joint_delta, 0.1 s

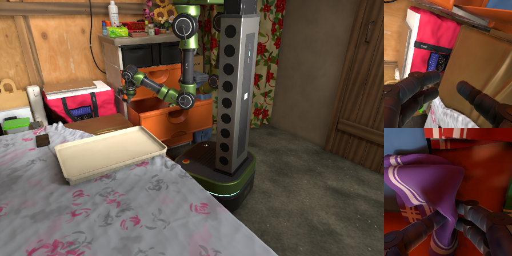R joints 5 0 68 61 -66 89, 459 -122 382, 1 29 -96, -44 -86 -27, 2, tips 0 -10 143, 12 9 147, -12 8 148. L joints 23 -6 125 18 -107 -28, 517 288 691, 82 -26 -51, -53 0 -85, 20, tips 0 19 146, 12 -18 146, -12 -18 146. Torso joints 368. Base. Camera -701 1388 1192, 49 -77 -41, -84 -54 0

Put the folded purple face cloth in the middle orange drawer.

R507497507437494525498t500525486i500478489m500475487 L500500500500500500499t500500500i500500500m500500500 B500500500
